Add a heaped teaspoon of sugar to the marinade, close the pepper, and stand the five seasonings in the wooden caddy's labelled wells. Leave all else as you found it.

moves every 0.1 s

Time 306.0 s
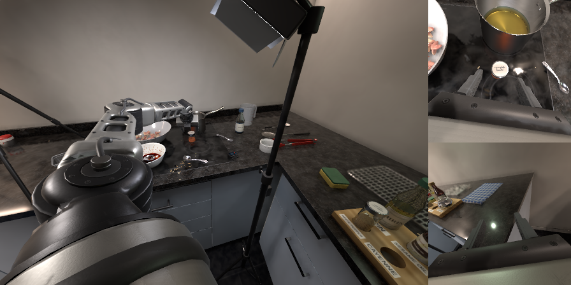C532 R621591139575531559562500421062e510582126 L464600436497582557600500504072e438542340 E555532

L500501500
hold
hold
hold
hold
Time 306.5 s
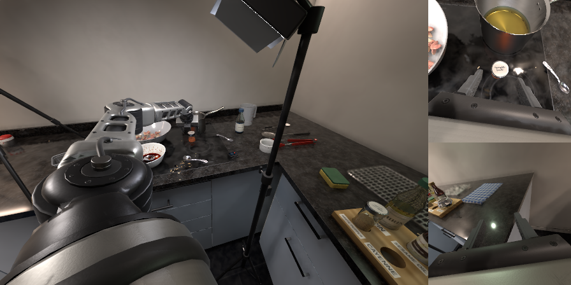C532 R621591139575531559562500421062e510582126 L464601436498582557600500504072e438542340 E555532

hold
hold
hold
hold
hold
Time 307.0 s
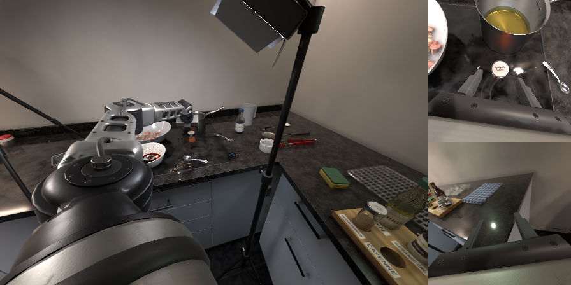C532 R621591139575531559562500421062e510582126 L464601436497582557600500504072e438542340 E555532

hold
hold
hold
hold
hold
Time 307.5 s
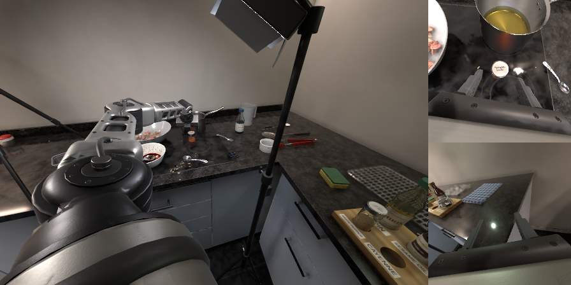C532 R621591139575531559562500421062e510582126 L464601436498582557600500504072e438542340 E555532

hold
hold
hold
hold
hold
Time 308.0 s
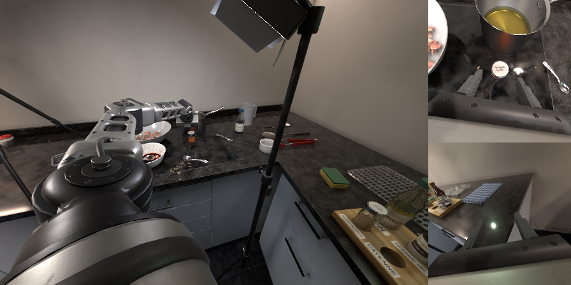C532 R621591139575531559562500421062e510582126 L464601436497582557600500504072e438542340 E555532

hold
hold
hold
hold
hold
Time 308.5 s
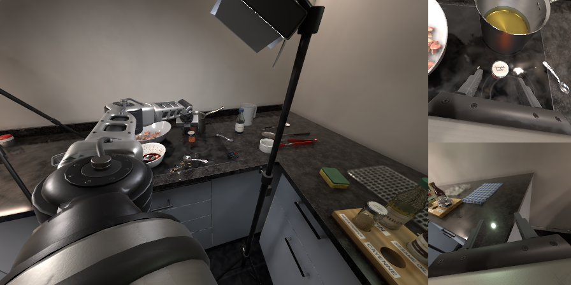C532 R621591139575531559562500421062e510582126 L464601436497582557600500504072e438542340 E555532

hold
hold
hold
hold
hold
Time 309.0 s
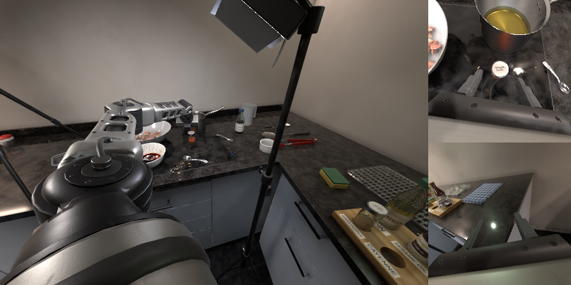C532 R621591139575531559562500421062e510582126 L464601436497582557600500504072e438542340 E555532

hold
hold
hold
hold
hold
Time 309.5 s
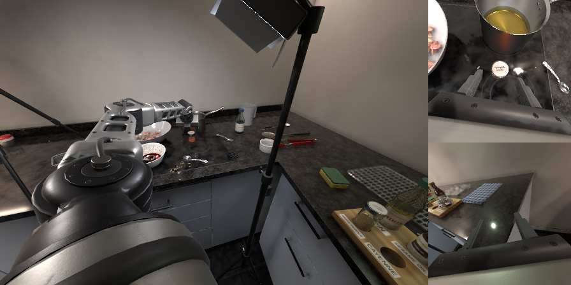C532 R621591139575531559562500421062e510582126 L464601436498582557600500504072e438542340 E555532

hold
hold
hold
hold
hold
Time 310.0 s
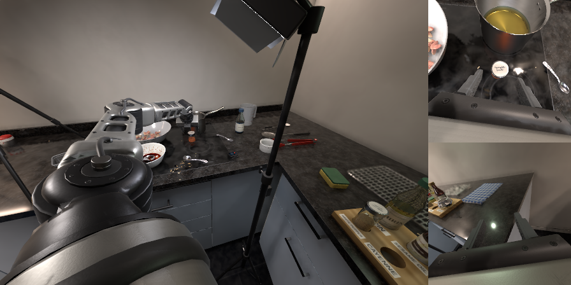C532 R621591139575531559562500421062e510582126 L464601436498582557600500504072e438542340 E555532

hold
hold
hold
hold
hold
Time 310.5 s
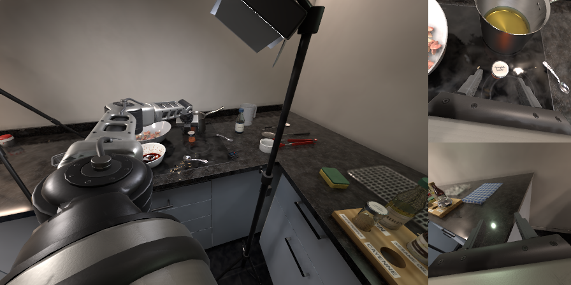C532 R621591139575531559562500421062e510582126 L464601436497582557600500504072e438542340 E555532

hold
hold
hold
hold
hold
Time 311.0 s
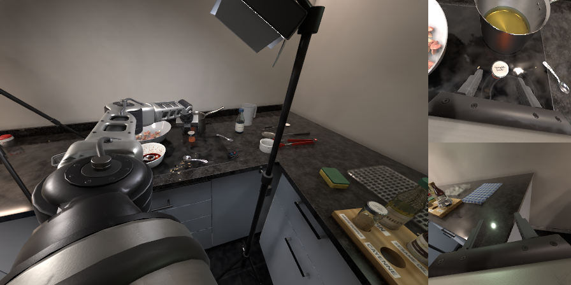C532 R621591139575531559562500421062e510582126 L464601436497582557600500504072e438542340 E555532

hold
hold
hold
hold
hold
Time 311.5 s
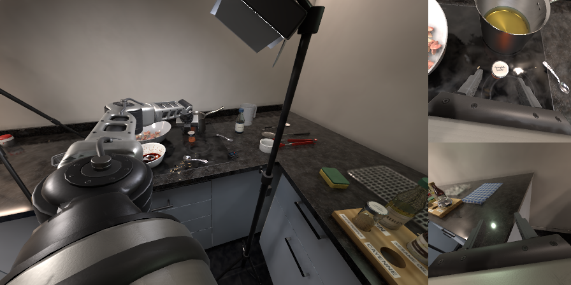C532 R621591139575531559562500421062e510582126 L464601436497582557600500504072e438542340 E555532

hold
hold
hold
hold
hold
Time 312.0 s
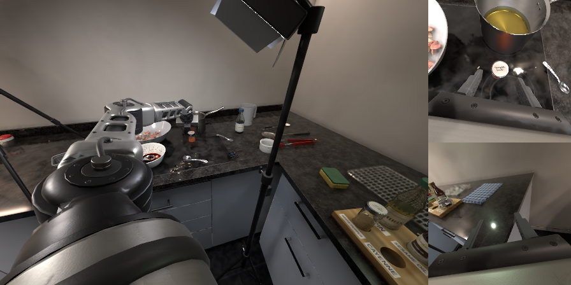C532 R621591139575531559562500421062e510582126 L464601436498582557600500504072e438542340 E555532

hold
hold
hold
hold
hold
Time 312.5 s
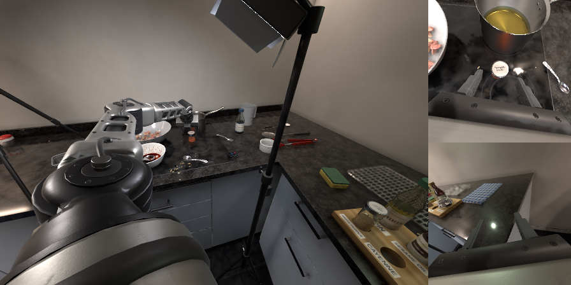C532 R621591139575531559562500421062e510582126 L464601436497582557600500504072e438542340 E555532

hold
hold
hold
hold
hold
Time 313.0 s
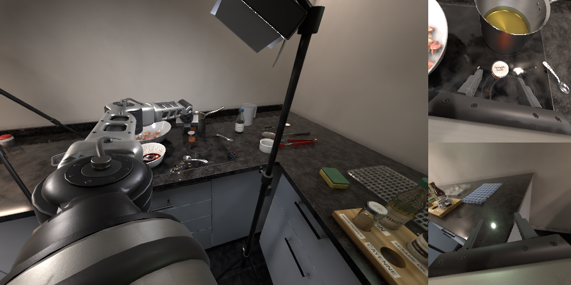C532 R621591139575531559562500421062e510582126 L464601436497582557600500504072e438542340 E555532

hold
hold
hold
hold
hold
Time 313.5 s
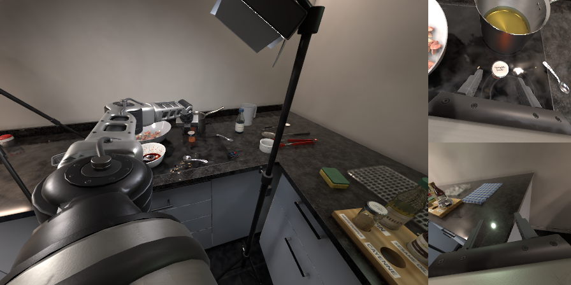C532 R621591139575531559562500421062e510582126 L464601436497582557600500504072e438542340 E555532

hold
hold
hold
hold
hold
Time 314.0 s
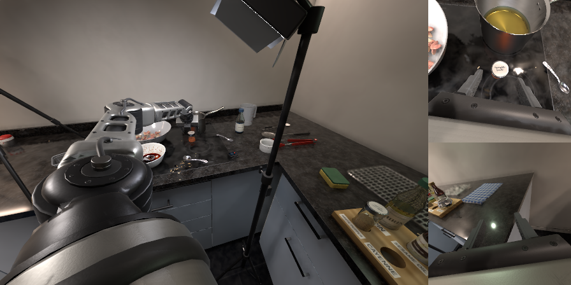C532 R621591139575531559562500421062e510582126 L464601436497582557600500504072e438542340 E555532

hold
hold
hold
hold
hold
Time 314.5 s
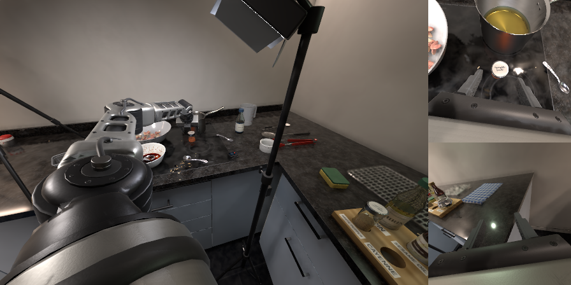C532 R621591139575531559562500421062e510582126 L464601436497582557600500504072e438542340 E555532

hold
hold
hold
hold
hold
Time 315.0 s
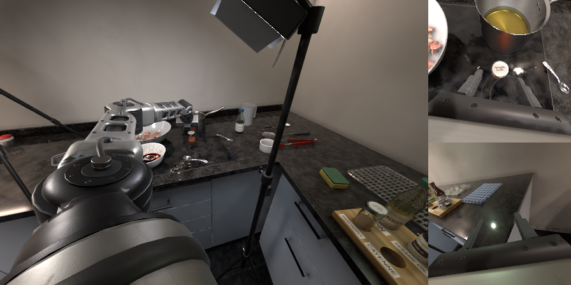C532 R621591139575531559562500421062e510582126 L464601436497582557600500504072e438542340 E555532

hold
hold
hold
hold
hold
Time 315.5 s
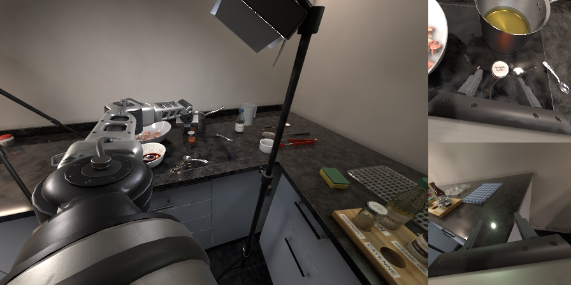C532 R621591139575531559562500421062e510582126 L464601436497582557600500504072e438542340 E555532

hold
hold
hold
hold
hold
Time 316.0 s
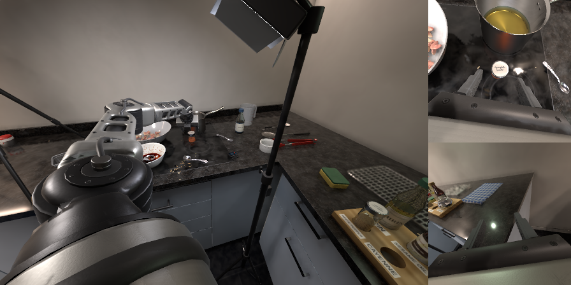C532 R621591139575531559562500421062e510582126 L464601436497582557600500504072e438542340 E555532

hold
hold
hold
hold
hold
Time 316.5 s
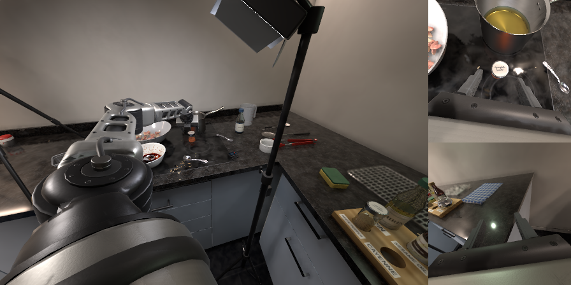C532 R621591139575531559562500421062e510582126 L464601436497582557600500504072e438542340 E555532

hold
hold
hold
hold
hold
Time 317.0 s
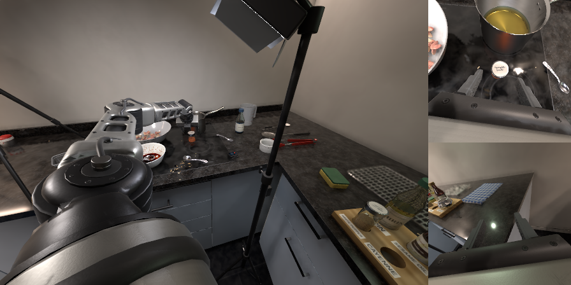C532 R621591139575531559562500421062e510582126 L464601436497582557600500504072e438542340 E555532

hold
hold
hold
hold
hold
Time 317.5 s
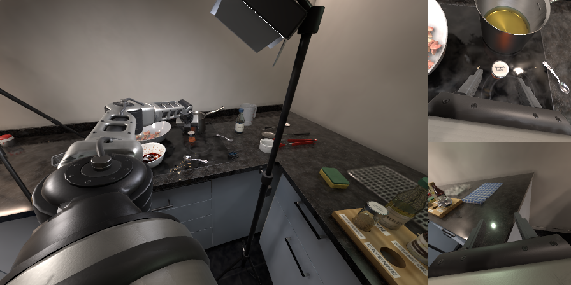C532 R621591139575531559562500421062e510582126 L464601436497582557600500504072e438542340 E555532

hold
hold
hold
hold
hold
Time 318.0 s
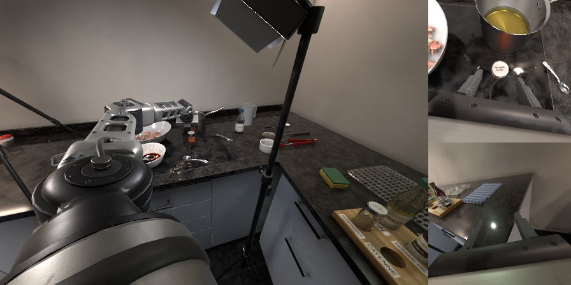C532 R621591139575531559562500421062e510582126 L464601436497582557600500504072e438542340 E555532

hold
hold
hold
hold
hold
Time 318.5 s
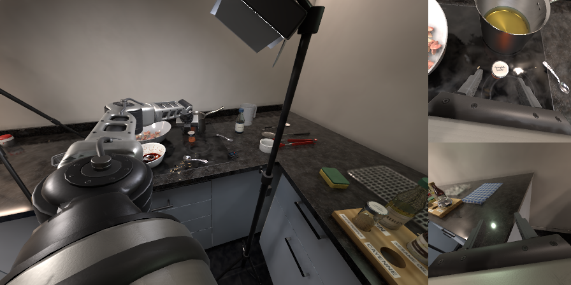C532 R621591139575531559562500421062e510582126 L464601436497582557600500504072e438542340 E555532

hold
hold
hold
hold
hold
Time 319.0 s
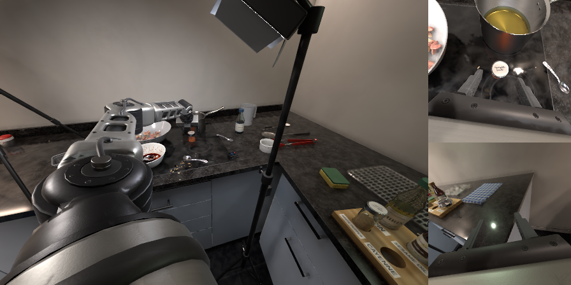C532 R621591139575531559562500421062e510582126 L464601436497582557600500504072e438542340 E555532

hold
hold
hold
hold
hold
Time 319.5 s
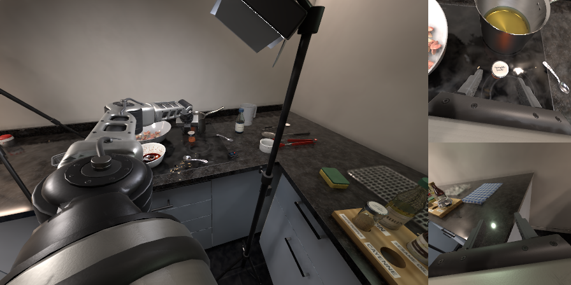C532 R621591139575531559562500421062e510582126 L464601436497582557600500504072e438542340 E555532

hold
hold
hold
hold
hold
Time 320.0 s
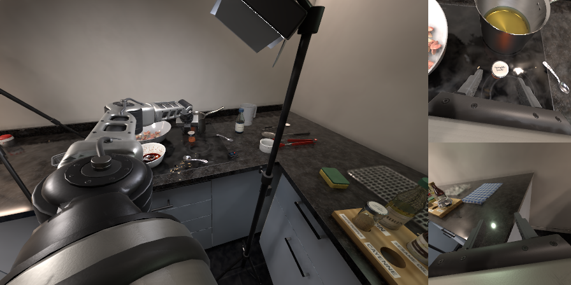C532 R621591139575531559562500421062e510582126 L464601436497582557600500504072e438542340 E555532

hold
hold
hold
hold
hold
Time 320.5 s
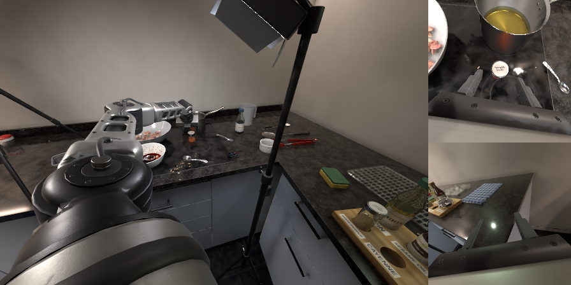C532 R621591139575531559562500421062e510582126 L464601436497582557600500504072e438542340 E555532

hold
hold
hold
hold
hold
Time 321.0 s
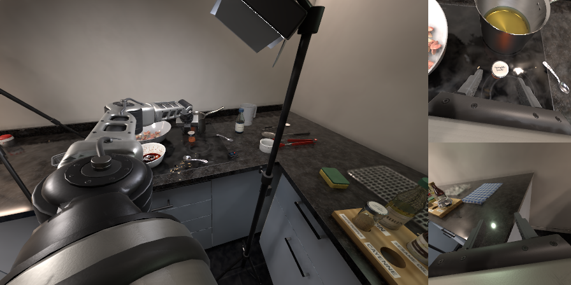C532 R621591139575531559562500421062e510582126 L464601436497582557600500504072e438542340 E555532

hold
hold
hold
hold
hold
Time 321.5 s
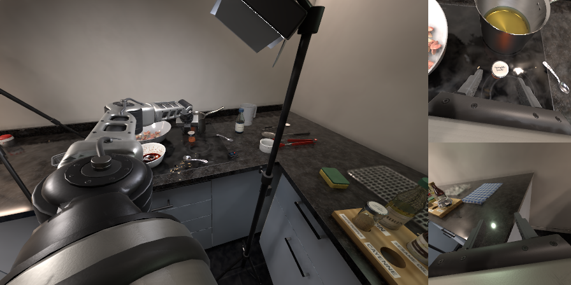C532 R621591139575531559562500421062e510582126 L464601436497582557600500504072e438542340 E555532

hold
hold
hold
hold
L500504503
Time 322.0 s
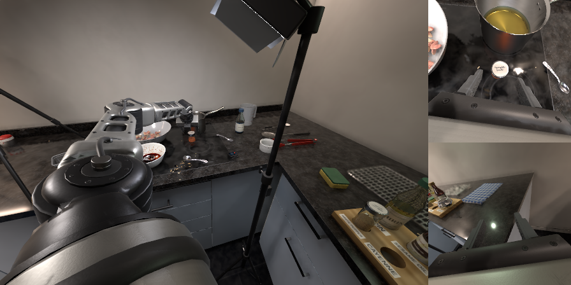C532 R621591139575531559562500421062e510582126 L464601437498582557600500504072e438542340 E555532

L500508506
L500513510
L500516512
L500518512
L500517512
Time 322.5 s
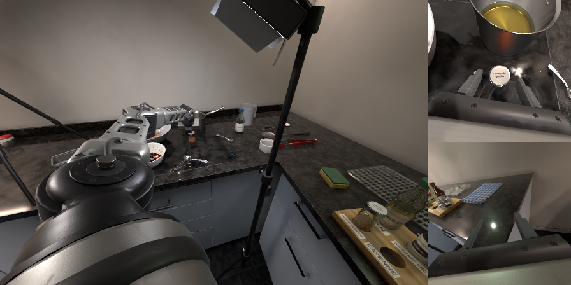C532 R621591139575531559562500421062e510582126 L464609442498582557600500504072e446545343 E555532

L500514510
L500510507
L499505504
hold
hold
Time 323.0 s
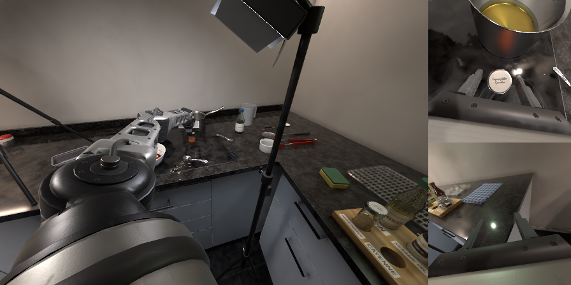C532 R621590139575531559562500421062e510582126 L463612445498582557600500504072e453550344 E555532

L500500500500500500496
hold
L500500500500500500496
hold
L500499500500500500496
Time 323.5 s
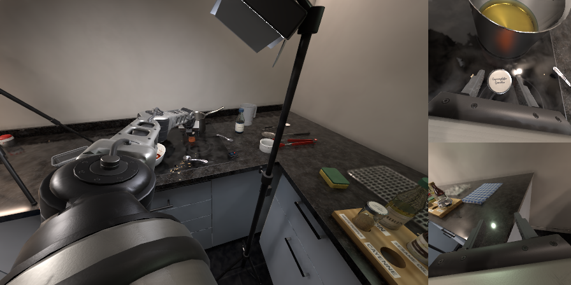C532 R621591139575531559562500421062e510582126 L463612445498582557600500504060e453550344 E555532

hold
L500500500500500500496
hold
L500500500500500500496
hold
